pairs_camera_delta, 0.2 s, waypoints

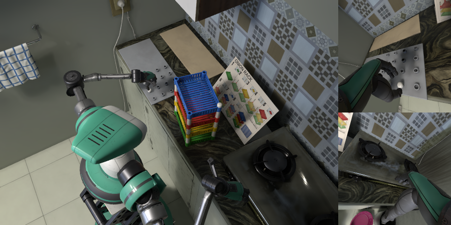R 265 348 1313, 1 54 84, 99 -10 4, 96, tips 15 -12 123, 21 106 124, 4 106 125, -13 107 122, -28 104 102. L -112 -163 1864, 1 53 85, -50 74 -46, 36, tips 15 -21 124, 24 -72 125, 6 -72 125, -10 -40 66, -21 -39 60. Base. Camera 2438, -1 -54 -84

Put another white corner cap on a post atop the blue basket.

R: position x=+0 y=+0 z=+0 rotation rx=-0.3 ry=-0.2 rz=-0.1 | L: position x=-16 y=-3 z=+54 rotation rx=+0.4 ry=-2.2 rz=-3.5 grip=+1 thumb thumb_x=+1 thumb_y=+0 thumb_z=+1 middle middle_x=+0 middle_y=+0 middle_z=+0 ring ring_x=+0 ring_y=+0 ring_z=+0 little little_x=+1 little_y=+0 little_z=+0 | base forward=+0 left=+0 turn_left=+0.0
